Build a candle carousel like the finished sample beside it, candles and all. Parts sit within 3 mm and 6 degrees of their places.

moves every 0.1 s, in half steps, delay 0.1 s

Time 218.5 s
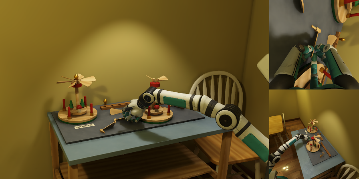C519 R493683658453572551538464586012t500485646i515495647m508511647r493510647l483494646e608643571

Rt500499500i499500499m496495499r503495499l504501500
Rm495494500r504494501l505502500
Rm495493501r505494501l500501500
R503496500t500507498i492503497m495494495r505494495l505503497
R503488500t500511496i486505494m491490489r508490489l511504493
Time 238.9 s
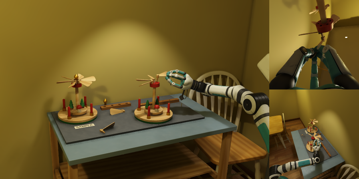C519 R551632692405471507526409469006t500494645i513496646m507511646r493512647l488498647e646635593

R500474472498500499500
R498458449500498497500
R496448429498498496500
R497446419498498496500
R497452419499498494500
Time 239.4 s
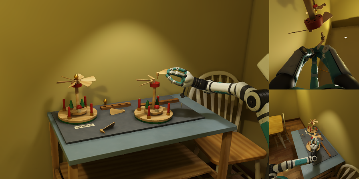C519 R550625682404473506524408470006t500494645i513496646m507511646r493512647l488498647e648627584

R498466436499496494500
R502478457
R501490480
hold
hold
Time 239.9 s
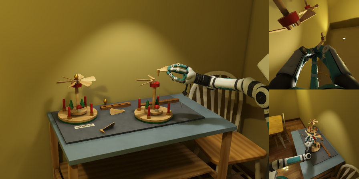C519 R549617668403476505522407471006t500494645i513496646m507511646r493512647l488498647e651618572

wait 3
B501500500
B502500500
B503499500
B505499500
B506498500
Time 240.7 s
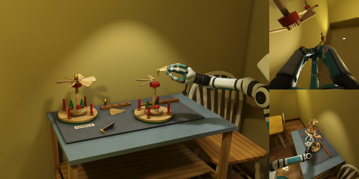C519 R549617669403476505522407471006t500494645i513496646m507511646r493512647l488498647e651618573

B507498500
B508498500
B509498500
B510497500
B510497501
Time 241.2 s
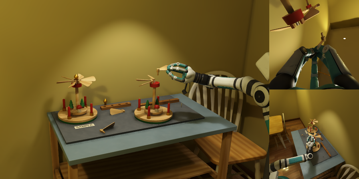C519 R549617673403476505522407471006t500494645i513496646m507511646r493512647l488498647e651618577

B510497501
B510497500
B510497500
B509498500
B508498500
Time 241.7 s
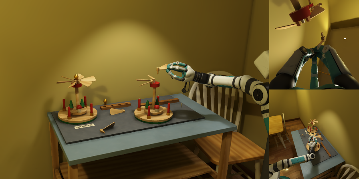C519 R550617678403476504522407471006t500494645i513496646m507511646r493512647l488498647e651618583

B508498500
B507498500
B506498500
B505499500
B504499500
